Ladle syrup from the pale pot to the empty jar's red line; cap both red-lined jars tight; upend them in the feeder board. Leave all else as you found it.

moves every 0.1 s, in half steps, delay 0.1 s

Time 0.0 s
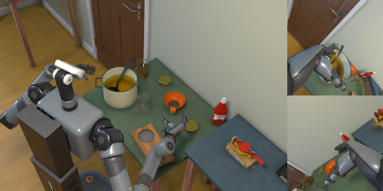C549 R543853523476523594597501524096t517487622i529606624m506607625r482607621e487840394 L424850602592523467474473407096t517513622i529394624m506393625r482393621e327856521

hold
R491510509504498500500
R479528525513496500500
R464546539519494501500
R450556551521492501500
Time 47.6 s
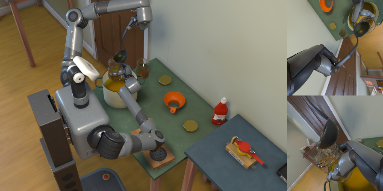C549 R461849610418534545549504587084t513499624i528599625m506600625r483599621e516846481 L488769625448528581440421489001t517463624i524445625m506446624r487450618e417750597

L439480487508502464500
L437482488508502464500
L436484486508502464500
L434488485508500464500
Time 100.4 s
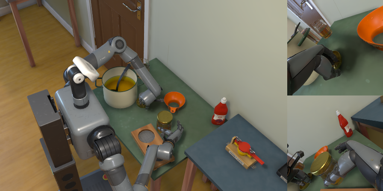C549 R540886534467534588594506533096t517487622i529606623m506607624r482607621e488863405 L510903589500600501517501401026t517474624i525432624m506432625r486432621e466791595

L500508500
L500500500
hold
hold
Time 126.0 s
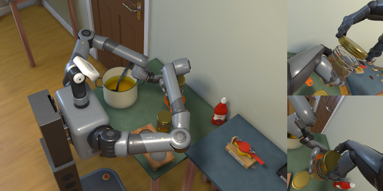C549 R545814557502600501510499599082t518499624i528596625m506598625r483592621e540793446 L546838561557536426422497438088t517504623i529397624m506402625r483404622e423797616

R498508492501500502500 Li499523504m499510500r498505500
R498508492 Li499523504m499510500r498503500
R497508495 Li499523504m499510500r498502500
R497510499 Li499523504m499510500r498502501
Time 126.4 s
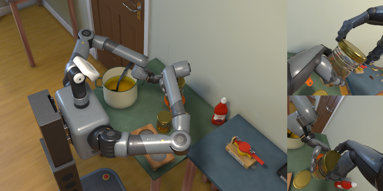C549 R545817556500600502510498599082t516499624i528596625m506598625r483592621e540795444 L546838561557536426422497438088t517504623i529397624m506402625r483403621e423797616

R497510499 Li499523504m499510500r498503501
R497510499 Li499523504m499510500r498505501
R497510499 Li499523504m499510500r498506501
R497510499 Li499523504m499510500r498506501
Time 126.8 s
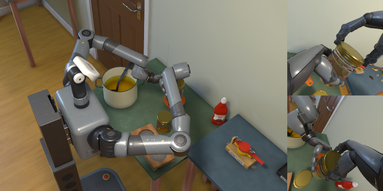C549 R545819556501600502510498599082t516499624i528596625m506598625r483592621e540796443 L546838561557536426422497438088t516504623i529397624m506402625r483403621e423797616

R497510499 Li499523504m499510500r498505500
R500510500 Li499523504m499510500r498505500
Li499523504m499510500r498505500
R499496498 L497496499i499523504m499510500r498503500
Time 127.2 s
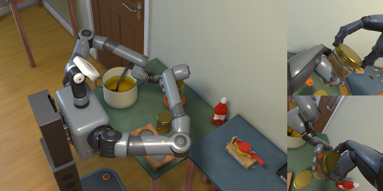C549 R544821556501600502510498599082t516499624i528596625m506598625r483592621e540797443 L546838561557536426422497438088t517504623i529397624m506402625r483404621e423797616

L497494499i499523504m499510500r498503500
Li499523504m499510500r498502501
Rt505541497i498472500m499483499 Li499523504m499510500r498502501
Ri498472500m499483499 Li499523504m499510500r498504501
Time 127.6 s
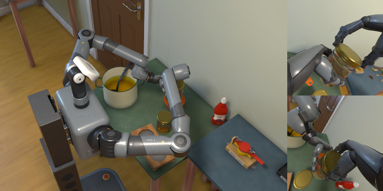C549 R544821556500600502510498599082t516498624i528596625m506598625r483592621e540797443 L546838561557536426422497438088t517504623i529397624m506402625r483403621e423797616

Ri498472500m499483499 Lt506449494i499523504m499510500r498505500
R499500498500510500500i498472500m499484499 Li499523504m499510500r498505500
R499500498500538500500i498472500m499484499 Li499523504m499510500r498505500
R497500499499566503500t503541497i498472500m499484499 Li500523504m499510500r498503501
